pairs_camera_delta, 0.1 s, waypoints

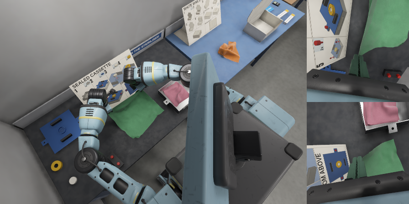R -74 -96 1087, 24 20 95, 66 69 -31, 2. L -277 58 1010, -3 43 90, 63 71 -31, 2. Base. Camera 1089, 2 -42 -91

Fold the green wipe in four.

R: position x=+6 y=+3 z=+1 rotation rx=+0.1 ry=-0.1 rz=-0.1 grip=-2 | L: position x=+20 y=+18 z=-8 rotation rx=+0.2 ry=-0.2 rz=-0.3 grip=+1 | base forward=+0 left=+1 turn_left=+0.0
